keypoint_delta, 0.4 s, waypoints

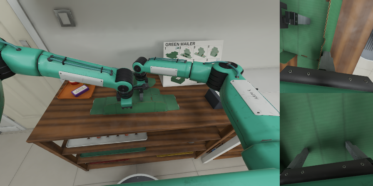R 4 512 519, 0 100 0, -8 0 100, 109. L -63 457 362, -1 98 20, 8 20 -98, 0. Base. Head -5 45. Camera 527, 0 71 71, 100 0 0

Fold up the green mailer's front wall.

R500508498502501497500500506 L465508454508502482500505481 B500500500
